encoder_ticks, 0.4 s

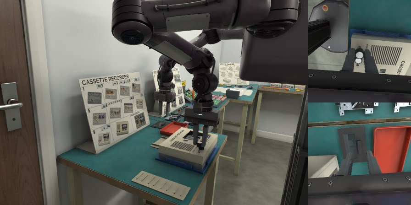R joints 93 33 -125 81 -57 7 47, 529 -232 854, 0 0 -100, -100 -3 0, 29. L joints 85 26 -118 134 -71 -24 104, 233 94 882, 0 1 -100, 100 0 0, 19. Torso joints 789. Base. Camera 63 758 1183, 46 -86 -24, -88 -48 3
3105,2428,622,2967,1399,2131,2586,29,3013,2346,707,3569,1244,1776,3235,19,789,0,0,2048

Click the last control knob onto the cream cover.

3105,2428,622,2966,1399,2132,2586,29,2996,2349,695,3553,1259,1757,3212,0,789,0,0,2048
